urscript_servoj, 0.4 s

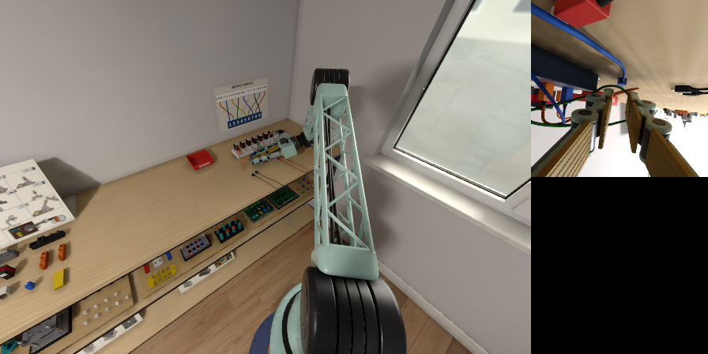R joints 44 70 78 65 82 31, 830 -358 40, 43 83 -34, -89 46 0, 20. Torso joints 166. Base. Camera 46 161 752, 59 -44 -68, -60 -80 0
servoj([0.7747, 1.2143, 1.3635, 1.1397, 1.4255, 0.5439])
rq_move(226)
set_torso([0.166])
set_base([0.000, 0.000, 0.0000])

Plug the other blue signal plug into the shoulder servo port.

servoj([0.7719, 1.2305, 1.3549, 1.1394, 1.4228, 0.5373])
set_base([0.000, 0.000, -0.0001])
